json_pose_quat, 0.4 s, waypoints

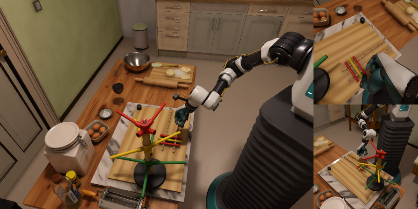R 324 -416 889, 47 29 -83, -26 -86 -44, 10, tips 18 29 106, 18 65 107, 7 43 74, -10 40 66, -21 39 60. Base. Camera 802 108 1712, -40 -61 -69, -82 58 -3
{"arm": {"position": [0.324, -0.416, 0.889], "rotation": [0.193, -0.940, 0.184, -0.212], "gripper": 0.010, "thumb": [0.018, 0.029, 0.106], "index": [0.018, 0.065, 0.107], "middle": [0.007, 0.043, 0.074], "ring": [-0.010, 0.040, 0.066], "little": [-0.021, 0.039, 0.060]}, "base": [0.000, 0.000, 0.000]}

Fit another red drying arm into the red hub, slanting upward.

{"arm": {"position": [0.342, -0.447, 0.844], "rotation": [0.167, -0.912, 0.363, -0.093], "gripper": 0.011, "index": [0.017, 0.065, 0.107], "ring": [-0.010, 0.040, 0.065], "little": [-0.021, 0.039, 0.059]}}
